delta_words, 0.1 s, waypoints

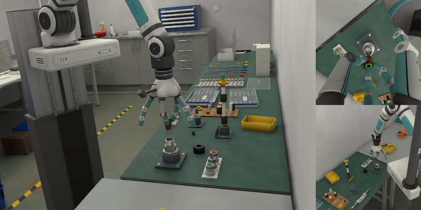R -1 386 1027, 0 100 0, 25 0 97, 21, tips 0 -18 145, 89 -29 145, 11 15 146, -11 14 146, -90 -29 145. Base. Camera 553, -3 31 95, 100 9 0

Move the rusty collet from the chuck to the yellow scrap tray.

R left 1 near 2 tipaway 0 close 14t500510495i501500499m494491495r505493496l501501501 B496507500
